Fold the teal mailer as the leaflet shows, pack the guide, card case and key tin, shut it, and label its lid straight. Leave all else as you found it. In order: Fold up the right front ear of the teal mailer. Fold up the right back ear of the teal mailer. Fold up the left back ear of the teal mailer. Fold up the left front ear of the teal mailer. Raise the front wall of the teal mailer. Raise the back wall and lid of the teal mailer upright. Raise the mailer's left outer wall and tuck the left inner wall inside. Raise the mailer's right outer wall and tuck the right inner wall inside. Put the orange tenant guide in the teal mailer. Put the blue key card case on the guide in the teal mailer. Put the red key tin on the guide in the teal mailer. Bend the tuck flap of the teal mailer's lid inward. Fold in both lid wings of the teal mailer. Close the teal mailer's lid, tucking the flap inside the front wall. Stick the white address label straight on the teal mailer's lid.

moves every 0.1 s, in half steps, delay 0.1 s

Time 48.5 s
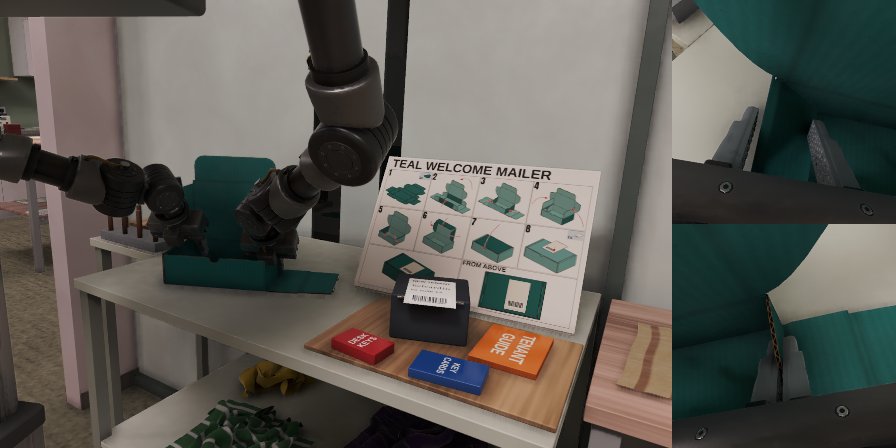C512 R470583510509573568599500487002e506507418 L421578515508575565599500487048e358512436

L490508508
hold
hold
L499502506500498500460
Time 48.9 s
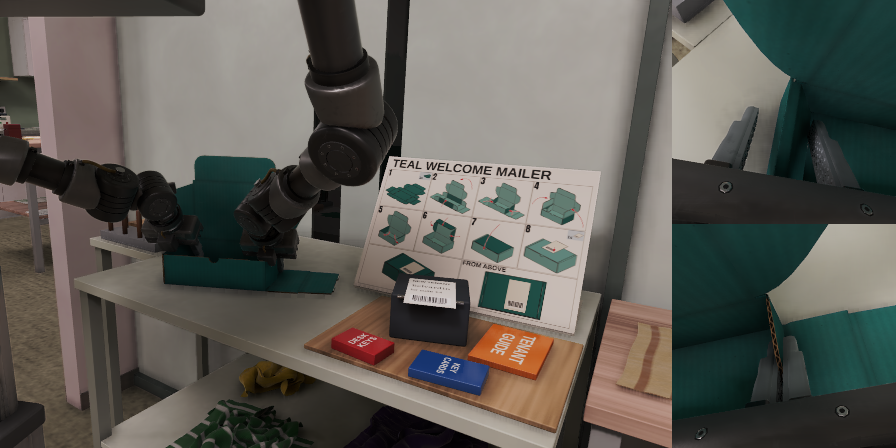C512 R470583510509573568599500487002e506507418 L418580517509575566599500487048e357513436

L499502506500500500460
L499502506500500500460e499496508
L497502504500500502462
L491502504500498502500
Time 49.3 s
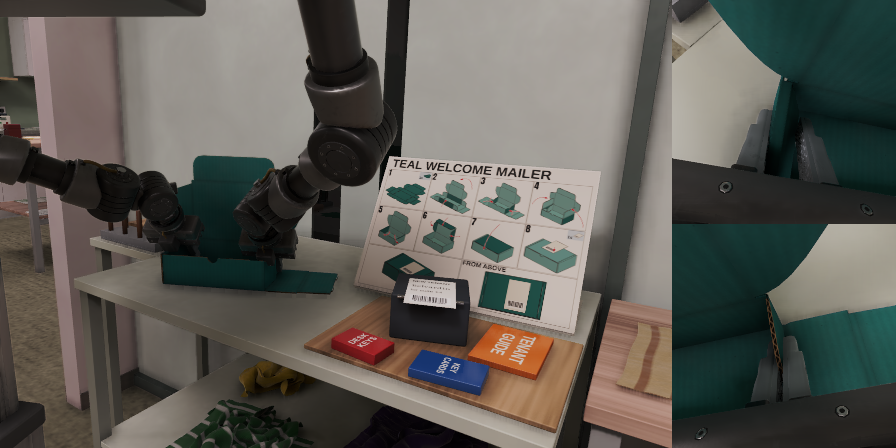C512 R470583510508573568599500488002e506507418 L419580517510574566599499487023e357512436

hold
hold
hold
hold
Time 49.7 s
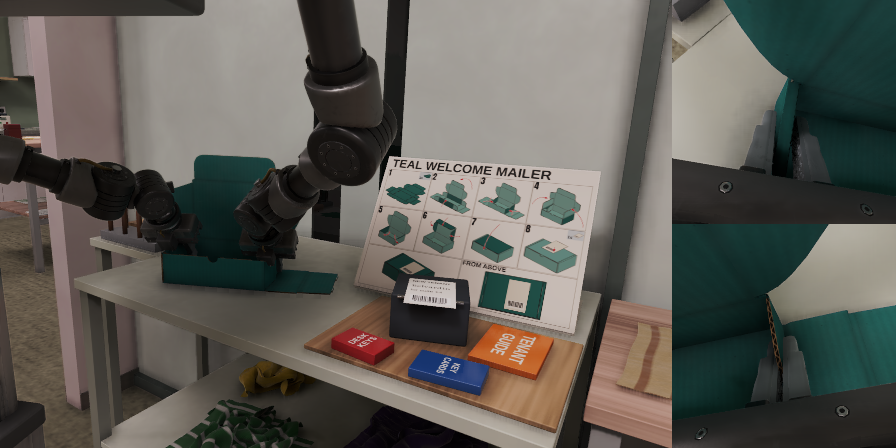C512 R470583510508573568599501488002e506507418 L419579517512574566599496487016e355512436

hold
hold
hold
hold
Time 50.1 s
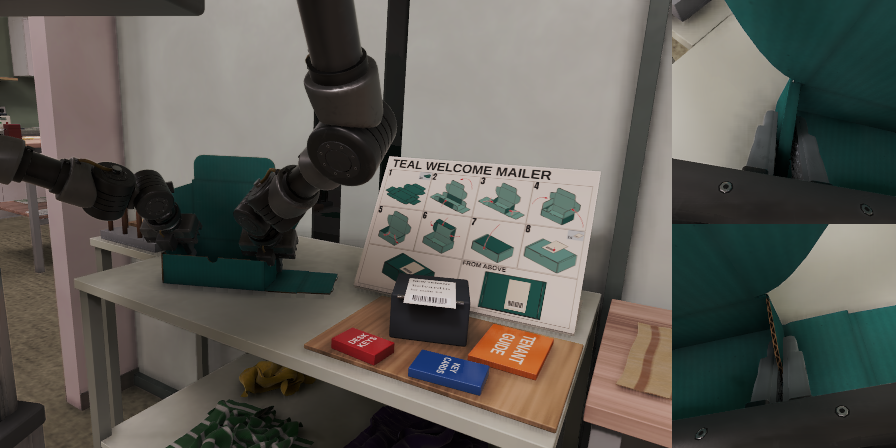C512 R470583510508573568599501488002e506507418 L418579517511574566599496487014e355512436

hold
hold
hold
L499508504501498508509
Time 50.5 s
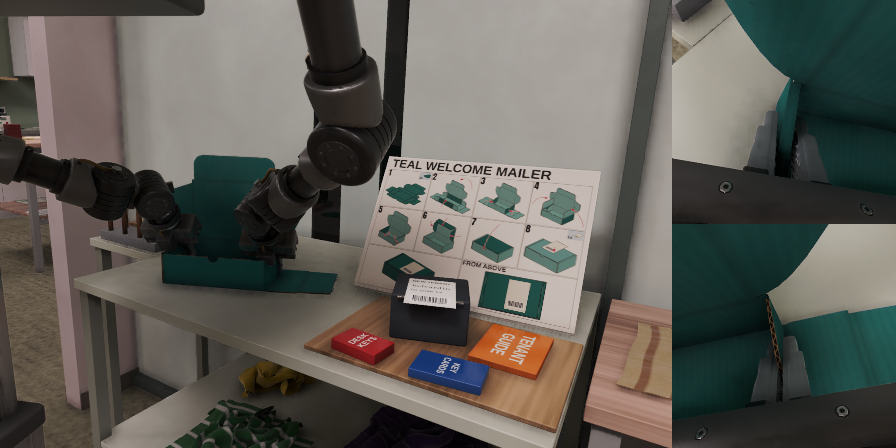C512 R470583510508573568599501488002e506507418 L418579517511574566599496487013e355512436

L499512504
L499514504
L499518504499500506509
L499524504
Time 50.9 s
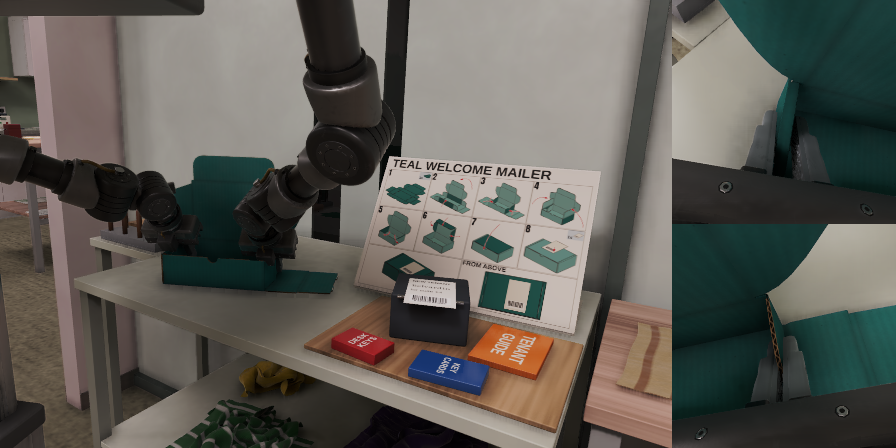C512 R470583510508573568599500488002e505507418 L418580517509574566599499488015e356512436

L499530504500500502509
L497536504
L497540504496500501509
hold
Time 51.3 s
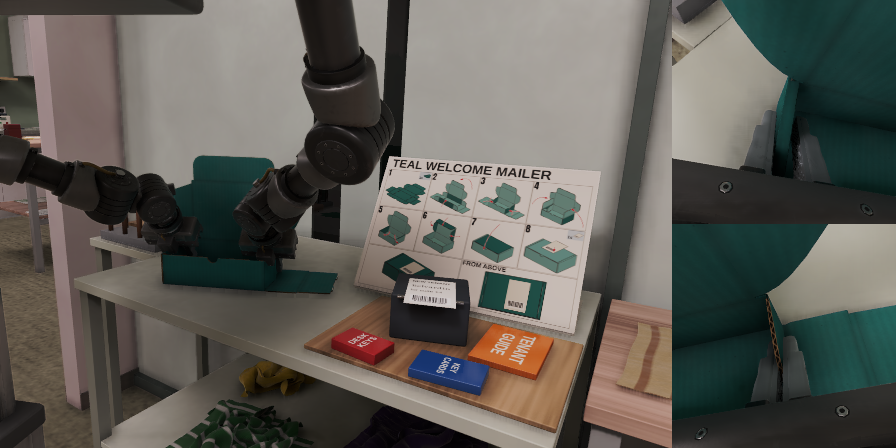C512 R470583510508573568599500488002e505506418 L418581517509573568599499487017e357512436

L498530502495500503509
L498528502497500504500
hold
hold
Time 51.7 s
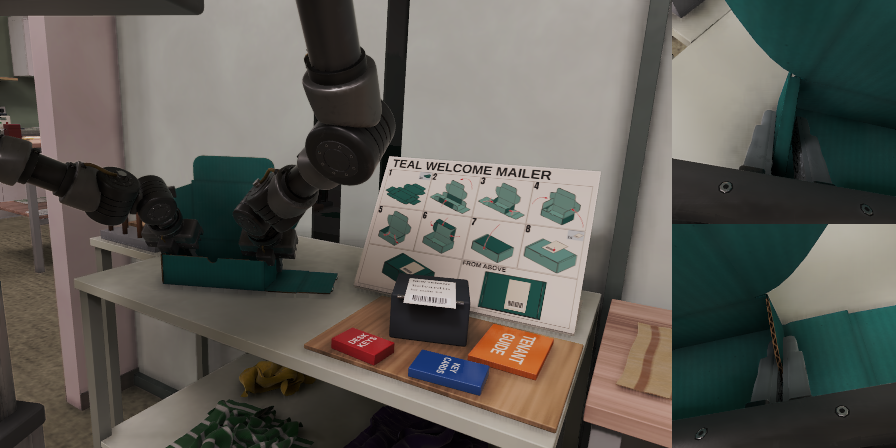C512 R470583510508573568599500488002e505507418 L418582517509574566599499487017e358512436

L497534504
L497542504
L497544504
hold
R502514500
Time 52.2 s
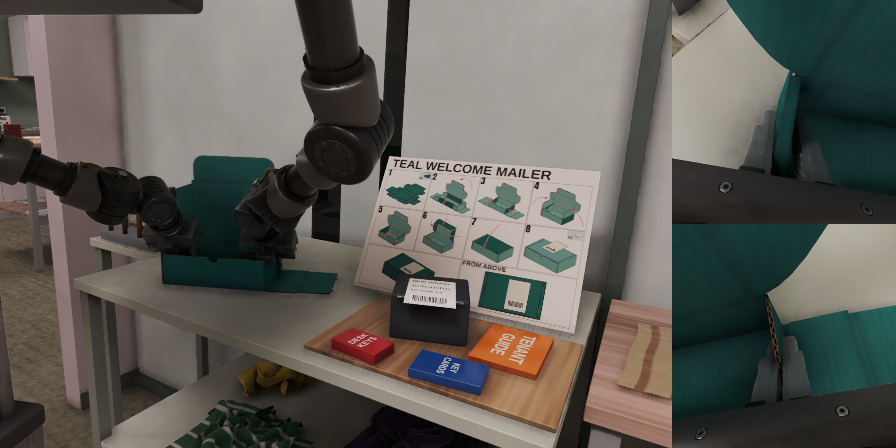C512 R470583510508573568599500488002e505506418 L418583517509575566599499487017e359512436

hold
hold
L497544504
L497548504
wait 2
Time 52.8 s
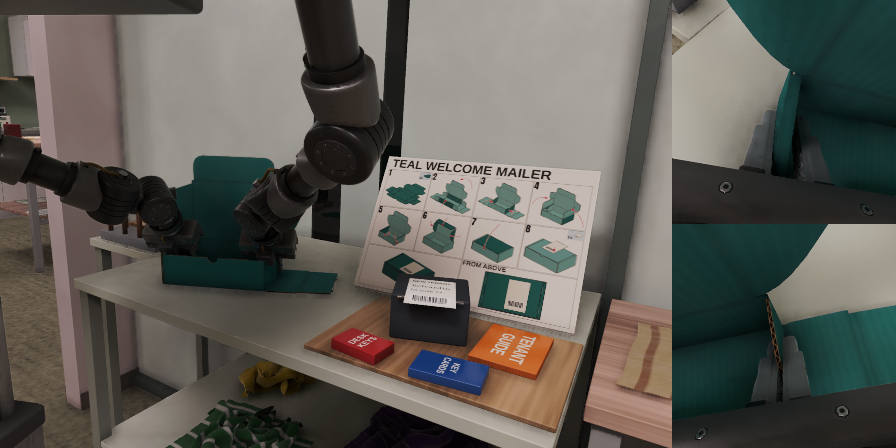C512 R470583510508573568599500488002e505507418 L418583517509575565599499487017e359512436

hold
hold
L497548506
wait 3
L497520506502500502500
L497496508500502502500
L497490508
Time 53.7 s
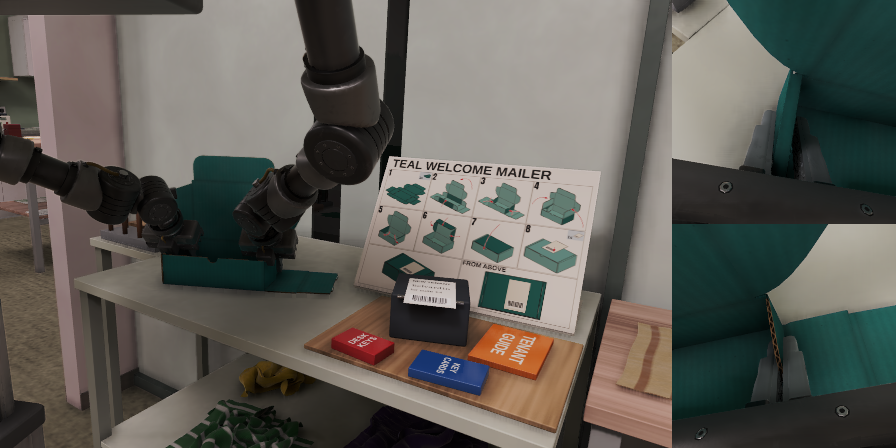C512 R470583510509573568599500488002e505507418 L418583517509576565599499487017e359512436

hold
hold
R502514498
L497498506
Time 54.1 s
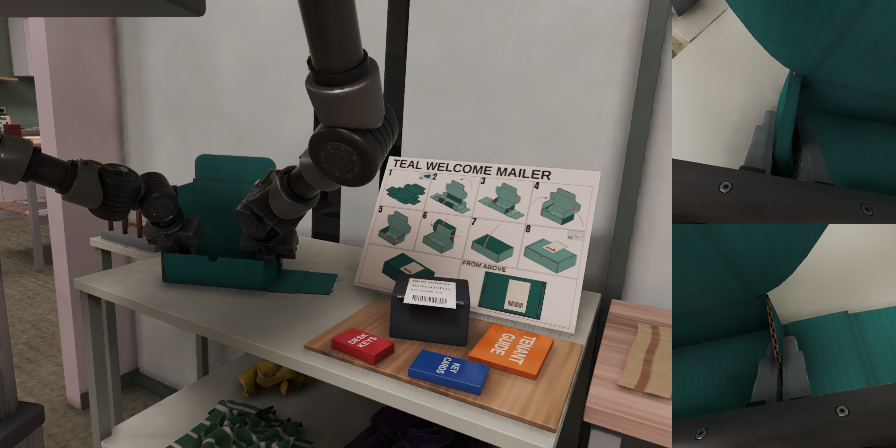C512 R470583510508573568599501488002e506507417 L418582517509577564599500486017e358512436

L497498506502502498490
R504514499 L499498506
hold
L499500504504502501493
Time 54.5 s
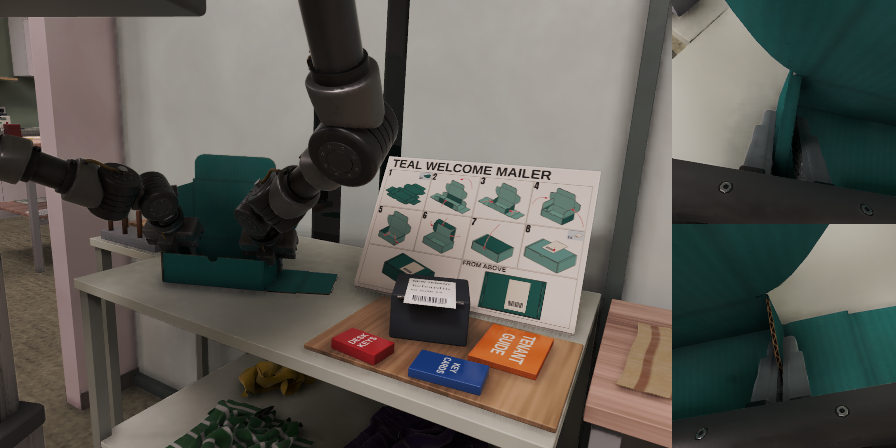C512 R470583510508573568599501488002e506507417 L418582517509577563599500486015e358512436

hold
L504498503
hold
hold
hold
